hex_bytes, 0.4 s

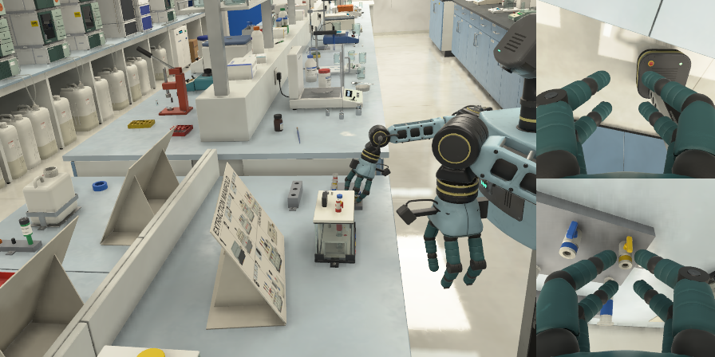R 232 753 1582, -41 91 -8, 18 0 -98, 16, tips 18 -16 131, 19 16 131, -19 16 131, -19 -16 131. L 260 480 704, 0 100 0, -11 0 99, 30, tips 19 23 131, 19 -23 131, -19 -23 131, -19 23 131. Base. Camera 798, -3 39 92, 100 7 0

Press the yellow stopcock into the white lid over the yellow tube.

7FB8057FE800800800F1180681B8018007F18018007D8800800826800800800800800800800BA8800800800800800800800800800800800800800800800
